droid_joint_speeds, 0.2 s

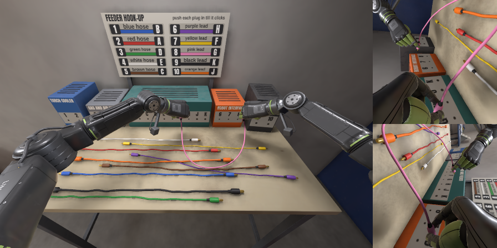R joints 79 49 -75 68 114 -48 -100, 668 -271 118, 69 1 -73, -1 100 0, 2, tips 16 36 124, 16 61 125, 7 46 62, -10 43 56, -22 42 51. L joints 80 27 -76 77 78 -42 -56, 663 34 124, 69 1 -72, 0 100 0, 3, tips 15 -34 124, 16 -58 126, 7 -45 62, -10 -43 55, -22 -42 51. Torso joints 394. Base. Camera 110 0 515, 79 1 -62, 1 -100 0

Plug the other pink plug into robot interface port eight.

[0.00, 0.00, 0.00, 0.00, 0.00, 0.00, 0.00, 0.99, 0.000, 0.000, 0.000, 0.000, 0.000, 0.000, 0.000, 0.000, 0.000, 0.000, 0.000, 0.000, 0.000, 0.000, 0.000, 0.00, 0.00, 0.00, 0.00, 0.00, 0.00, 0.00, 1.00, 0.006, -0.003, -0.002, 0.000, 0.000, 0.000, 0.000, 0.000, 0.000, 0.000, 0.000, 0.000, 0.000, 0.000, 0.000, 0.000, 0.000, 0.000, 0.00]
